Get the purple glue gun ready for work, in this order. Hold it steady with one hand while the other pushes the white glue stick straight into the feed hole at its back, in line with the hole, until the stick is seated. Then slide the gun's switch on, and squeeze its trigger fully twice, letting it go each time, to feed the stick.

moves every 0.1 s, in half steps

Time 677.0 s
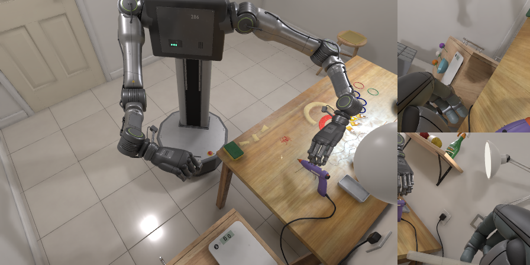C552 R498692350549585481581447476000t520542627i522564629m508554574r488552567l476545564e431688440 L636725386508590457587514547066t518487648i525403649m505402649r485401644l467400630e656671502

L501504502
hold
L497496504499500498500
R499498503
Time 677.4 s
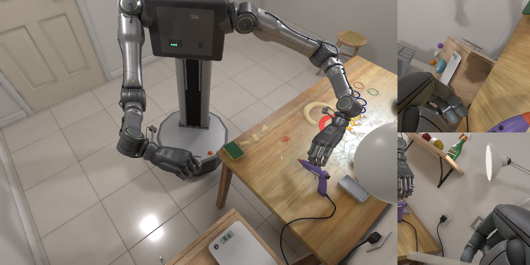C552 R498692350550585481582447477000t520542627i522564629m508554574r488552567l476545564e431688440 L636726386509590457587514547066t518487648i525403649m505402649r485401644l467400630e656671502

L500500500t500498500i500502500m500502500r500502500l500501500
L499516494t500495500i500505500m500505500r500505500l500504500
L500534488
L500546484500498500500t500495500i500505500m500505500r500505500l500504500
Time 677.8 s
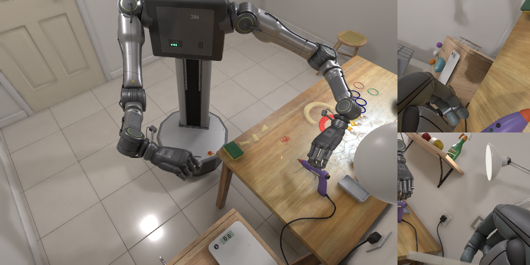C552 R498692350550585481581447477000t520542627i522564629m508554574r488552567l476545564e431688440 L637730384509590457588514546058t518483648i525407649m505407649r485405644l467403630e654674501

L502546483t500496500i500505500m500505500r500505500l500504500
L502542483t500496500i500505500m500505500r500505500l500504500
L501538486t500496500i500505500m500505500r500505500l500504500
L501532486t500496500i500505500m500505500r500504500l500504500
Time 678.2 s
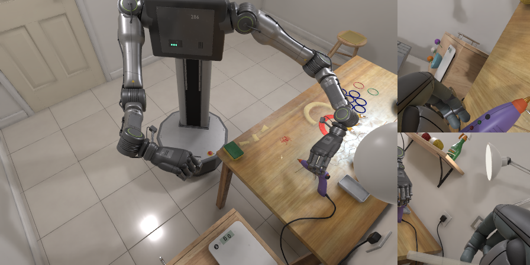C552 R498692350550585481581447477000t520542627i522564629m508554574r488552567l476545564e431688440 L637737381509590457587514547048t518478648i525413649m505412649r485411644l467408630e650682497

L500526488t500496500i500505500m500505500r500504500l500504500
L501516493t500496500i500505500m500505500r500504500l500504500
Lt500496500i500505500m500505500r500504500l500504500
Lt500496500i500505500m500505500r500504500l500504500
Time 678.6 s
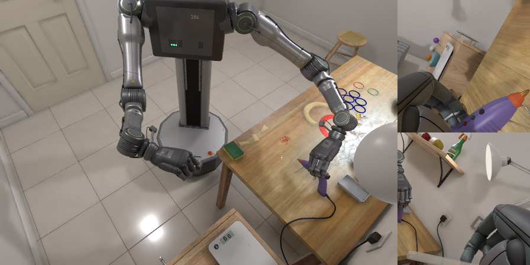C552 R498692350550585481581447477000t520542627i522564629m508554574r488552567l476545564e431688440 L637741379509590457587514547036t518473648i525419649m505419649r485416644l467413630e648686495

Lt499495500i500505500m500505500r500504500l500504500
Lt499495500i501500500m499500500r500504500l500505500
Lt500495500i500498500m500498500r500504500l500505500
Lt500499500i500501500m500501500r500505500l500506500
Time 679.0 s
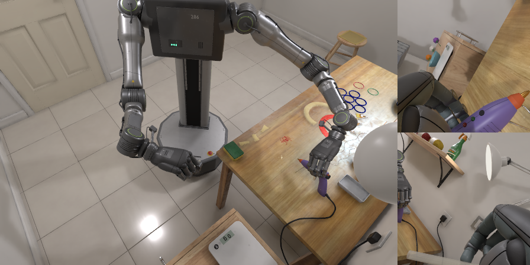C552 R498692350550585481581447477000t520542627i522564629m508554574r488552567l476545564e431688440 L637741380509590457587514547031t518468648i525420649m505420649r485421645l467419630e648686495

Lt501486496i499510498m500506498r500501500l500507500
Lt503471490i499518495m500510497r500504499
Lt504460484i499521493m501512496r500505498
Lt504462485m501511496l501503499
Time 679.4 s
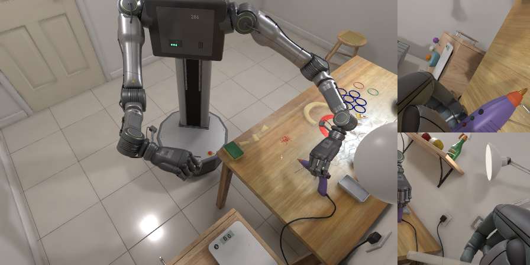C552 R498692350550585481581447477000t520542627i522564629m508554574r488552567l476545564e431688440 L638741380509590457587514547025t518466647i525423649m505422649r485422644l467425630e648686495

Lt504462484i499522492m501512496r501505499l501503499
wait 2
Li500523492l500501500
hold
L497494504
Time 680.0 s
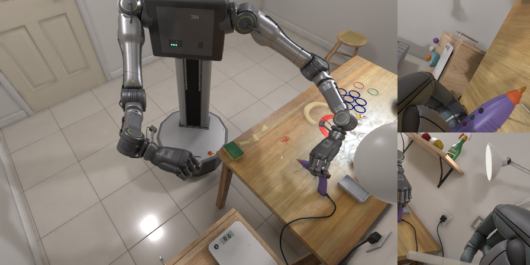C552 R498692350550585481581447477000t520542627i522564629m508554574r488552567l476545564e431688440 L637741380509590457587514547025t520466647i525423649m505423649r485423644l467426630e648686495

hold
Lt501463485r500505499l500502500
hold
hold
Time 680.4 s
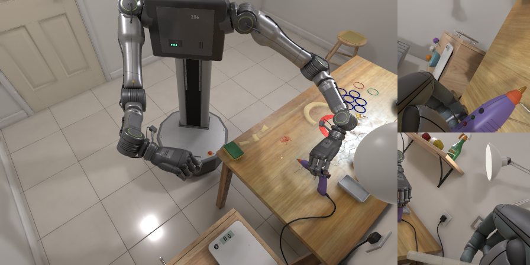C552 R498692350550585481581447477000t520542627i522564629m508554574r488552567l476545564e431688440 L637740380509590457587514547025t520466648i526423649m505423649r485424644l467427630e648686495

L488476502500502500500
L473456501499506498500
L453438501499510498500
L433432503497514499500r500505498l501500500
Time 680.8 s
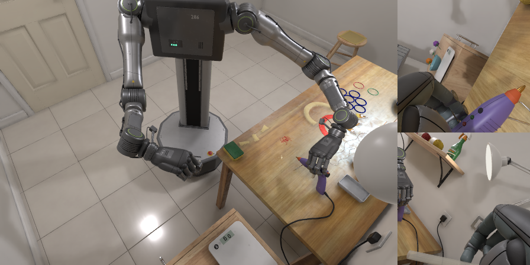C552 R498692350550585481582447477000t520542627i522564629m508554574r488552567l476545564e431688440 L634735380509590456589513545025t520466648i526423649m505423649r485424645l467427630e649683495

L413432504497520499500
L399434503497524499500
L392442502496528497500
L387450503495528498500
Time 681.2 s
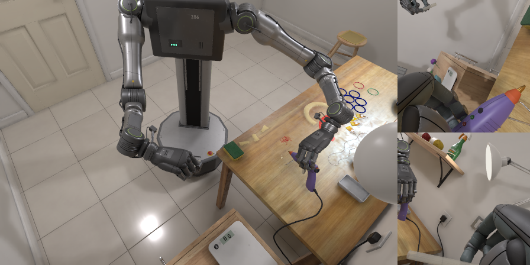C552 R498692350550585481581447477000t520542627i522564629m508554574r488552567l476545564e431688440 L618725380504589454594513532025t520466648i526423649m505423649r485424644l468427630e649681493

L384462505495528498500t500463485
L383472507496528500500
L381480508497530499500
L381484508497530499500
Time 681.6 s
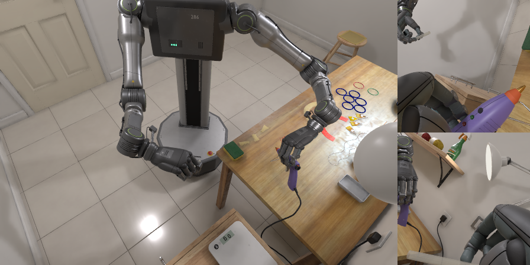C552 R498692350550585481582447477000t520542627i522564629m508554574r488552567l476545564e431688440 L598720380497588452598512516025t520466648i526423649m505423649r485424644l468427630e644687487

L381484508497530499500
L381484508495528498500
L381486508495528498500t499463485r501505499l500501500
L381486508496530500500
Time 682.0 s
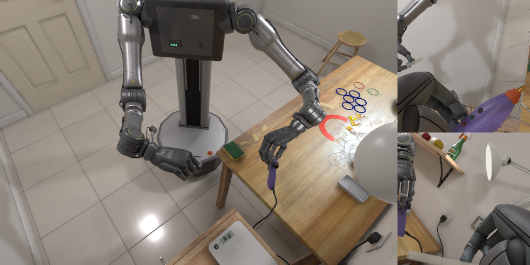C552 R498692350550585481582447477000t520542627i522564629m508554574r488552567l476545564e431688440 L579718381491587451599511500025t520466648i526423649m505423649r485424644l468427630e634697479

L380486507497530499500
L382486506497530499500
L380486507496530497500t499463485r501506498
L381486508495530498500
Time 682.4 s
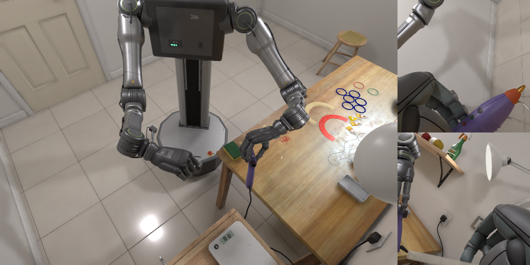C552 R498692350550585481582447477000t520542627i522564629m508554574r488552567l476545564e431688440 L556716382482586452598510481025t519466648i526423649m505423649r485423645l467427630e619706468

L381486508495530498500
L381486508496530500500
L380484507497530499500
L380486507497530499500
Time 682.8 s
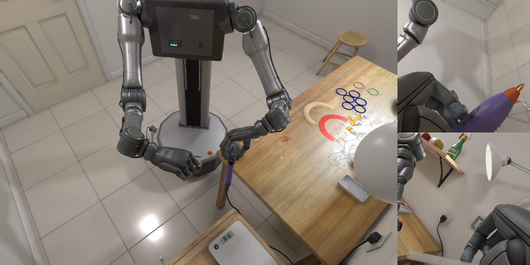C552 R498692350550585481582447477000t520542627i522564629m508554574r488552567l476545564e431688440 L536715383475585454593508464025t520466648i526423649m505423649r486424645l468427630e600713459

L380486507497530499500
L386486508496528500500t497464485m500512495
L419488506496520500500
hold
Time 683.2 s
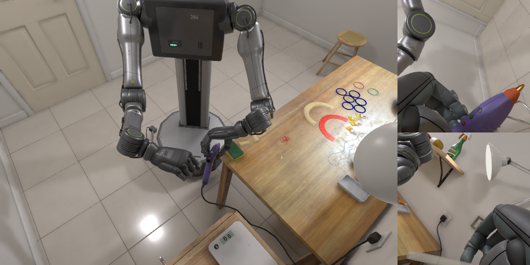C552 R498692350550585481581447477000t520542627i522564629m508554574r488552567l476545564e431688440 L516713384469585457586506450025t519466648i526423649m505423649r486424645l468427630e580716451

hold
L499496503499502503500
L499496503
hold
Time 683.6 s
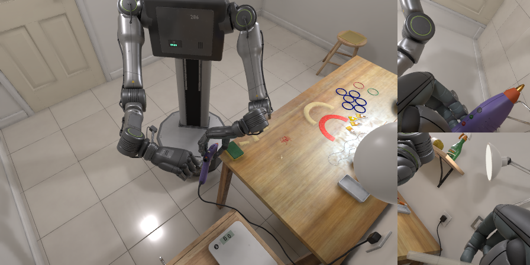C552 R498692350550585481582447477000t520542627i522564629m508554574r488552567l476545564e431688440 L515713384468584457585506448025t519466648i526423649m505423649r486424645l468427630e579716451

hold
L497496504500502500500
Ll499501499
hold
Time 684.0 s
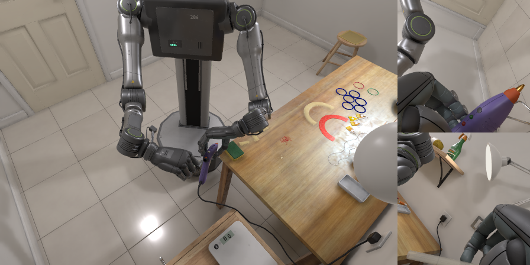C552 R498692350550585481581447477000t520542627i522564629m508554574r488552567l476545564e431688440 L515713385468584457585506448025t519466648i526423649m505423649r486424645l468427630e579716451

Lr500506498
hold
Ll500500501
hold
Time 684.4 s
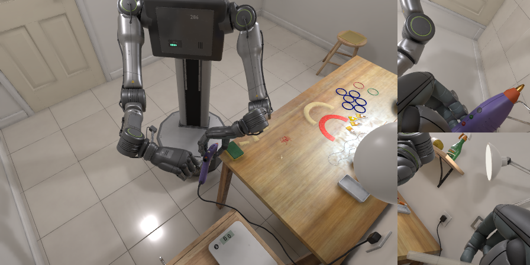C552 R498692350550585481581447477000t520542627i522564629m508554574r488552567l476545564e431688440 L515713385468584457585506448025t519466647i526423649m505423649r485424645l467428629e579716451

hold
hold
R505506509
R511516512502500499500
R518526515504500498500
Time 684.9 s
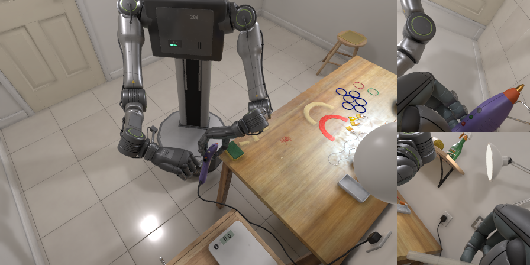C552 R499693351550585481581447476000t520542627i522564629m508554574r488552567l476545564e432689440 L515713385468584457585506448025t519466648i526423649m505423649r485424645l467428630e579716451

R519528517504500498500
R519528517505500497500
R516524516
R509516513
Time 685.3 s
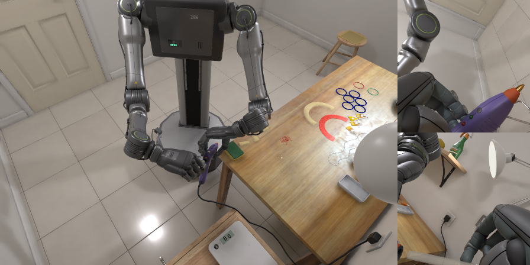C552 R502698353551585483581447475000t520542627i522564629m508554574r488552567l476545564e435692442 L515713385468584457585506448025t519466648i526423649m505423649r485424645l467428630e579716451

R505508509
hold
hold
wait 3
R497496506
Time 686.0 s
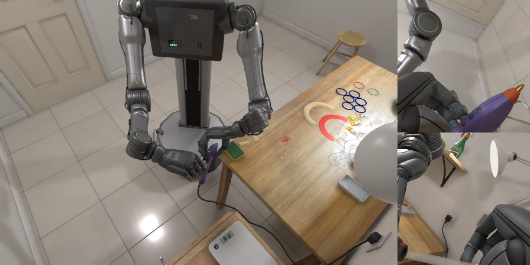C552 R503700354551584484581446475000t520542627i522564629m508554574r488552567l476545564e435693443 L515713385468584457585506448025t519466648i526423649m505423649r485424645l467428630e579716451

hold
hold
hold
hold
R499498503503500501500
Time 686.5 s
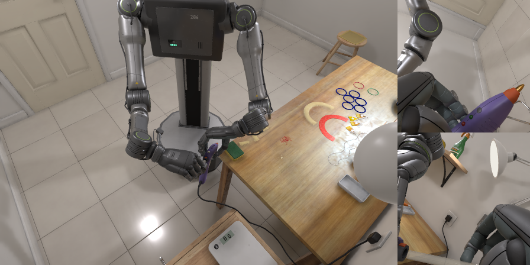C552 R503700354551584484581446475000t520542627i522564629m508554574r488552567l476545564e435693443 L515713385468584457585506448025t519466648i526423649m505423649r485424645l467428630e579716451

R500500504
R501502506502498499500
R501504511502498499500
R502504512
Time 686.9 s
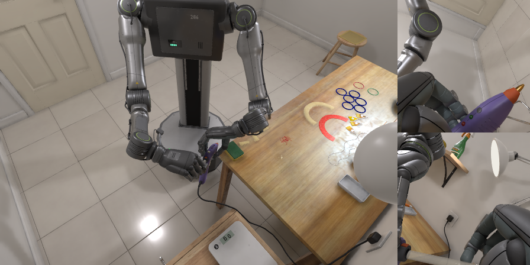C552 R504701355551585486581447475000t520542627i522564629m508554574r488552567l476545564e435693443 L515713385468584457585506448025t519466647i526423649m505423649r485424645l467428630e579716451

R503502514
R503502514
R504504516
R503506514
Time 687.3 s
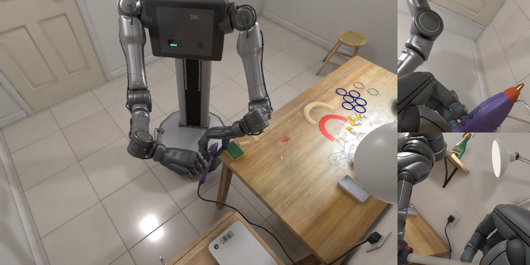C552 R504701356551585486581447474000t519543627i522564629m508554574r488552567l476545564e436694444 L515713385468585458585506448025t520466648i526423649m505423649r485424645l467428630e579716451

R496498502 L498496501
hold
hold
hold
R499498503 L497494504
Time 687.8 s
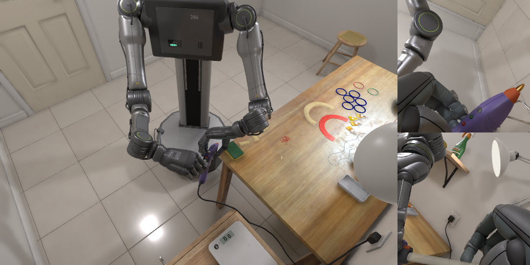C552 R504701356551585486581447474000t519543627i522564629m508554574r488552567l476545564e436694444 L515713385468585457585506448025t519466648i526423649m505423649r485424645l467428630e579717451

hold
hold
R497496499
R496496497
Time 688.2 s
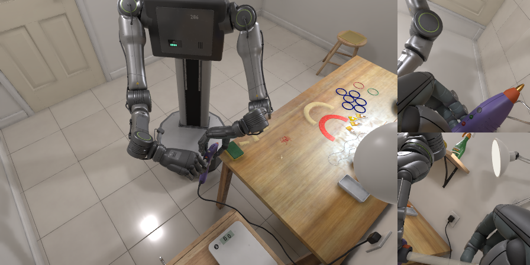C552 R504701356551585486581447474000t519543627i522564629m508554574r488552567l476545564e436694444 L515713385468584457585506448025t519466647i526423649m505423649r485424645l467428630e579717451

R495498496504500498500
R497500499505500497500
R500502504505500497500
R501504511
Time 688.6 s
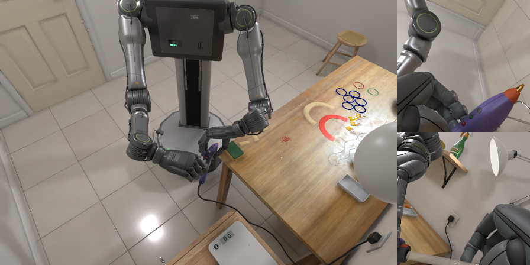C552 R504701355552584488580447473000t520543627i522564629m508554574r488552567l476545564e435693443 L515713385468584457585506448025t519466647i526423649m505423649r485424645l467428630e579717451

R503504514
R503504514
R503502514
R503504514
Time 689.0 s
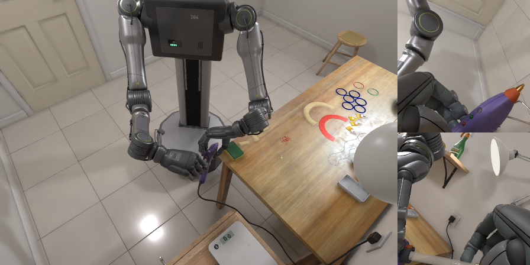C552 R505702356552584488580447473000t519543627i522564629m508554574r488552567l476545564e436694444 L515713385468584457585506448025t519466647i526423649m505423649r485424645l467428630e579717451

hold
hold
hold
R503502514
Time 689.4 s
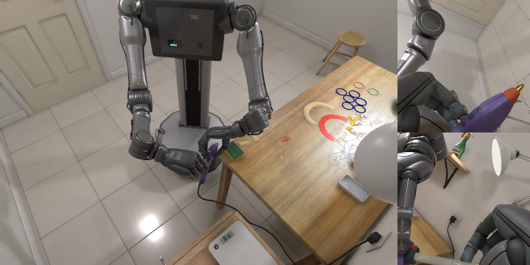C552 R505703357552584488580447473000t519543627i522564629m508554574r488552567l476545564e436695445 L515713385468585457585506448025t519466647i526423649m505423649r485424645l467428630e579717451

R509508525
R511514533
R512512534
R511514533
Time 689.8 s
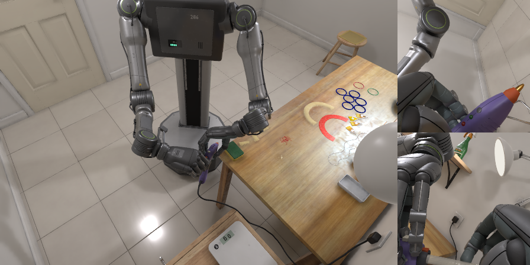C552 R507705361552584488580447473000t519543627i522564629m508554574r488552567l476545564e438700449 L515713385468585457585506448025t519466647i526423649m505423649r485424645l467428630e579717451

R511512533
R511512528
R510510526
R508510523
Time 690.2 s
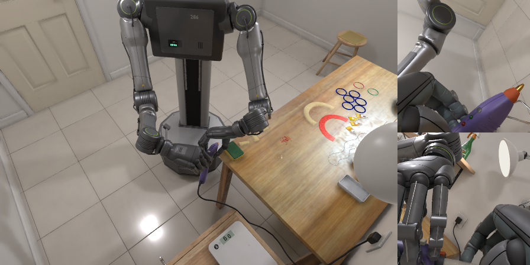C552 R509707366552584488580447473000t519543627i522564629m508554574r488552567l476545564e441704452 L515713385468585457585506448025t519466648i526423649m505423649r485424645l467428630e579717451

R506508519
R505504518
R504504516
R502504512
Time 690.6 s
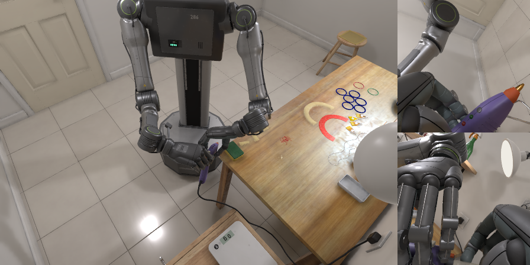C552 R510708368552584488580447473000t519543627i522564629m508554574r488552567l476545564e443706455 L515713385468585458585506448025t520466647i526423649m505423649r485424645l467428630e579717451

hold
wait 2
R500500504t503511495i502489494l500500501
R499500503t501500500i500499500l500500501
Rt500499500i500501500l501500500
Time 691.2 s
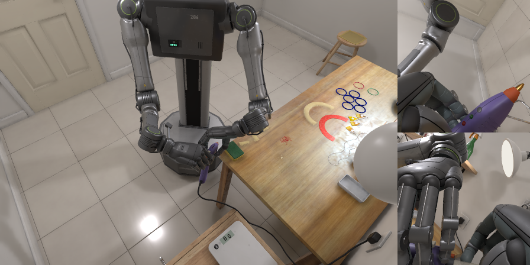C552 R511708369552584489580447473000t518542627i522565629m508554574r488552567l475545564e443706455 L515713385468585458585506448025t520466648i526423649m505423649r485424645l467428630e579717452

R498498501l501500500
Rt501500500
R496496497t501499500i500500499
R489488483t501495501i500504500m500500501r500500501
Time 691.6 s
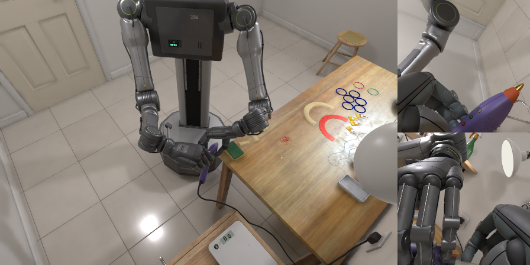C552 R510708368552584489580447473002t518540627i522566629m508554574r488552566l475545564e443706454 L515713385468585457585506448025t519466648i526423649m505423649r485424645l467428630e579717451

R480480468t501490502i498512500m500499506r500499502l500500502 L505496502500500500500
R472472458t501487502i498516500m500499507r500497507l500501505 L541500500500492500500
R468470458t500488502i498514500m500500507r500497508 L582502500500482500500
R461470471t499490502i499511500m499500507 L615504501501476502500
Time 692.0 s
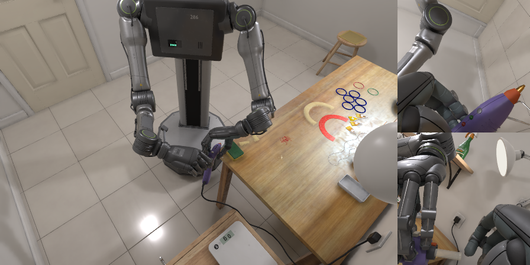C552 R506705362552584489580447473022t520528629i520582629m508553581r488549573l475546568e438700449 L521713384470585456587506452025t519466648i526423649m505423649r485424645l466428630e585716453

R454472487t496491507i498509503m499499506r500501504l500500502 L625504500501474502500
R443474504t497490512i498509509m500499505r500500502l500500502 L627506499503474501500
R432476517t499490515i498510514r500500502 L624504498502472499500
R423478526t502491512i500509516r500499502 L623504499502472499500
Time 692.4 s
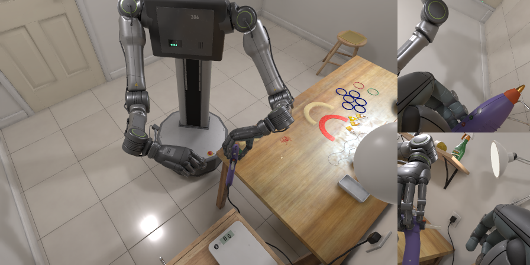C552 R498701361552584488580447473040t516515641i518594639m508552588r488549577l474546571e432699447 L544715383477585453594507466025t519466648i526423649m505423649r485424645l466428630e608710462

R420478533t503491507i501506510l501501500 L623504499500472500500
R420480537t502492502i500508505 L624504498500472500500
R421480539t500494500i500506501 L626504497500472500500
R419480540502500499500t499497500 L626504497500472500500
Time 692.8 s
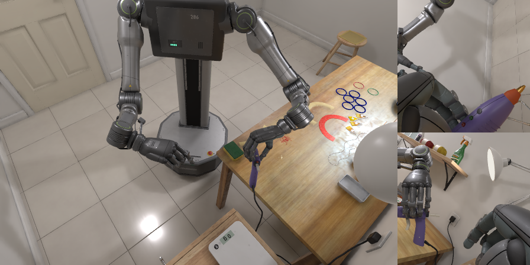C552 R486698366552584488580446473054t519506648i518604649m508552588r488548578l475547571e422703450 L563716382483586451598508481025t519466648i526423649m505423649r485424645l466428630e627701472

R424482535t500499500 L624504498500472500500
R444486526t500501500 L623506499502474499500
L621510500502474499500
L618516499501476497500
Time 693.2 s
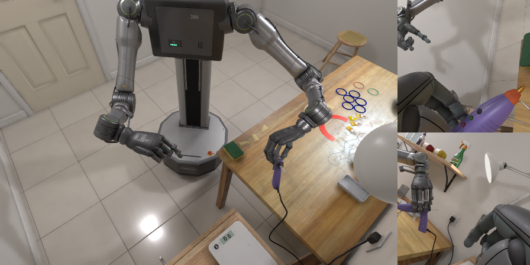C552 R474695371553584488580446472056t518505648i518606649m508552588r488548578l475547571e413705453 L588718381492586450600509499025t519466648i526423649m505423649r485423645l466428630e640691482

L616520500499476498500
L612524500499478498500
L607528503500480500500
L604530502502480499500
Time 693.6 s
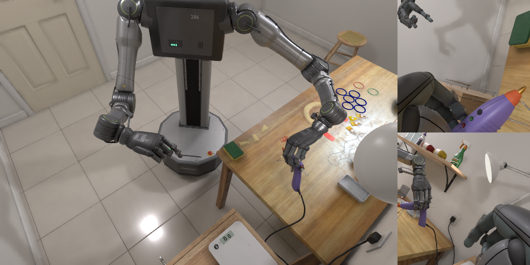C552 R474695371553584488580446472056t518505648i518606649m508552588r488548578l475547571e413705452 L606722381498587450599509511025t518466648i526424649m505423649r485423645l466428630e647684489

L604532502502480499500l501500499
L604534502501482497500l502500499
L601532501499482498500l503501499
L588532502499484498500
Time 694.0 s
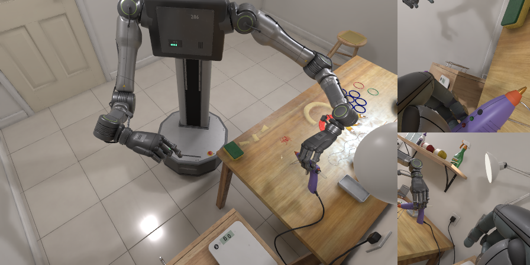C552 R474695371553584489580446472056t518505648i518606649m508552588r488548578l475547571e413705452 L626729380503587451597509522025t518466648i526424649m505423649r485423645l468427630e649681493

L573534503501486497500l501502500
L549534503501490497500l499502500
L531532503
L515526503
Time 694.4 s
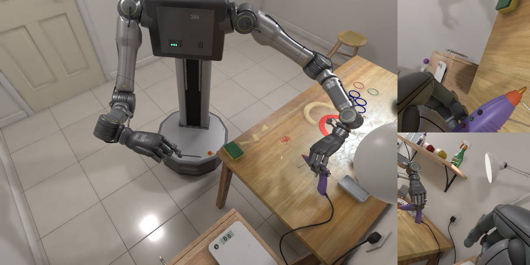C552 R474695371553584489580446472056t518505648i518606649m508552588r488548578l475547571e413705452 L637736380507587452595509529025t518466648i526424649m505423649r485424645l468428630e649682493

L506522503
L499518503501498497500
L496514502
hold
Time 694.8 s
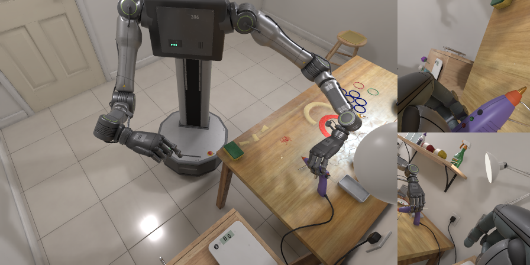C552 R474695371553584489580446472056t518505648i518606649m508552588r488548578l475547571e413705452 L638739380507587452595508529025t518467648i526424649m505423649r485424645l468428630e647685493

L499500503500498500500
L499498503500498500500
hold
hold
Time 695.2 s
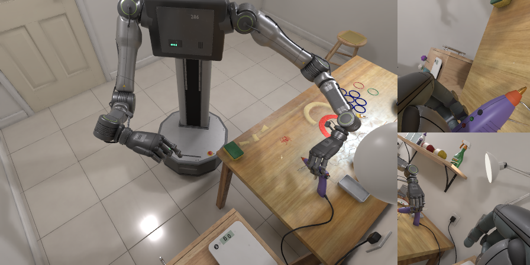C552 R474695371553584489580446472056t518505648i518606649m508552588r488548578l475547571e413705452 L638741380508587452595508530025t518467648i526424649m505423649r485424645l468428630e647685493

Lt498472490i499517495m500509497r500505499l500499500
L497494504t499490498i500506499m500503499r500502500l500499500
L497492504t500501500i500499500m500499500r500499500
L498492505
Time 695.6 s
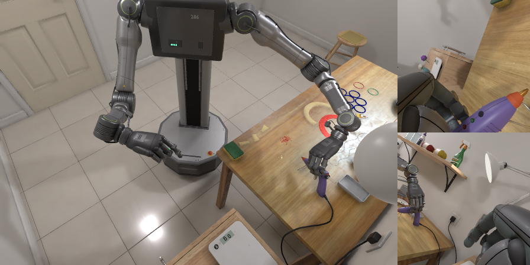C552 R474695371553584489580446472056t518505648i518606649m508552588r488548578l475547571e413705452 L638740380508587452595508530028t518469648i526424649m505423649r485423645l468427630e647685493

Li500498500m500499500r500499500l500499500
L498490505t500499500m500499500r500499500
L498484508t500501500i500497500m500497500r500497500l500497500
L496472514t500505500i500494500m500493500r500493500l500491500
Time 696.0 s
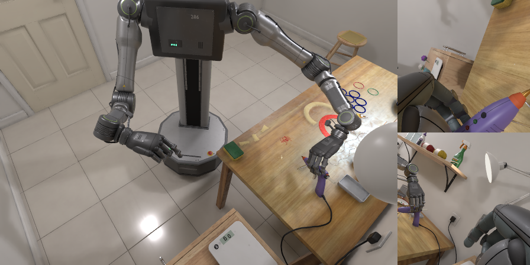C552 R474695371553584489580446472056t518505648i518606649m508552588r488548578l475547571e413705452 L638739381508587452595508530031t518470648i526421649m505421649r485421645l468426630e648684493

L495460523t500509500i500491500m500491500r500491500l499485500
L493450529t500510500i499489500m500490500r500489500l499483500
L494440535t500510500i499489500m500490500r500489500l500486500
L492438536t500509500i500489500m500489500r500489500l500488500
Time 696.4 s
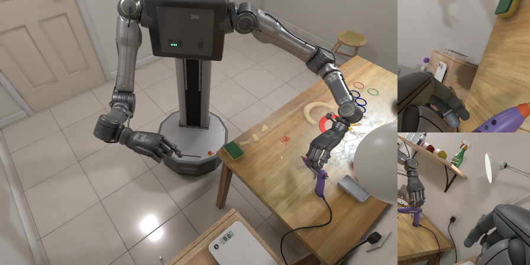C552 R474695371553584489580446472056t518505648i518606649m508552588r488548578l475547571e413705452 L637730386508587452595508530056t518482648i525407649m505407649r485407645l467406630e653677498

L494454526t500509500i500490500m500490500r500490500l501492500
L494474515i500494500
Ll500497500
Ll499497500
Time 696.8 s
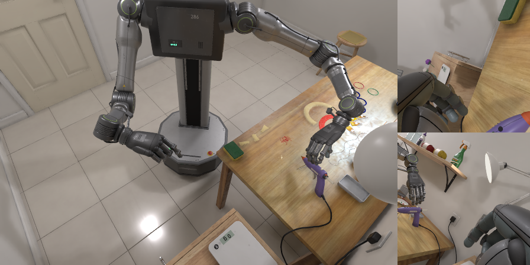C552 R474695371553584489580446472056t518505648i518606649m508552588r488548578l475547571e413705452 L637726388508587452595508530071t518489648i525400649m504399649r485399645l468398630e656671502

L499498503
hold
hold
hold
L500496504
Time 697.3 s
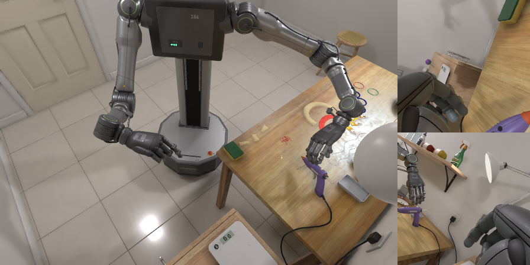C552 R474695371553584489580446472056t518505648i518606649m508552588r488548578l475547571e413705452 L637726388508587452595508530072t518489648i525400649m504399649r485399645l467396630e656671502

hold
hold
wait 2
Lt500503500i499496500m500506498r500501499
Lt500510501i497488501m501523487r500518495l501508501
